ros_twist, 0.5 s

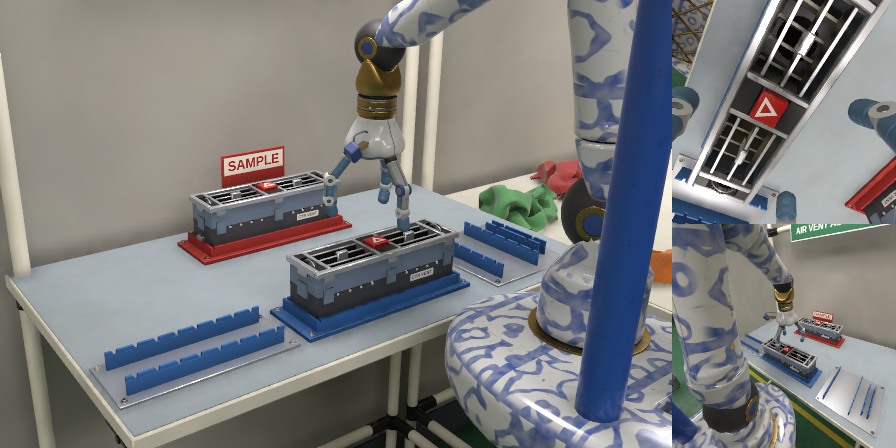R 397 109 154, 2 0 -100, 100 -2 2, 114, tips 0 -75 146, 51 32 147, -51 32 147. Base. Camera -449 839 563, 73 -57 -37, -61 -79 2

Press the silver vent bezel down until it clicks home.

twist: {linear: {x: -0.061, y: 0.002, z: 0.168}, angular: {x: 0.01, y: 0.01, z: 0.00}}
gripper: {position: 0.141}
thumb: {thumb_x: 0.000, thumb_y: -0.001, thumb_z: 0.002}
index: {index_x: 0.016, index_y: 0.007, index_z: 0.001}
middle: {middle_x: -0.016, middle_y: 0.008, middle_z: -0.002}
cmd_vel: {linear: {x: 0.000, y: 0.000}, angular: {z: 0.000}}
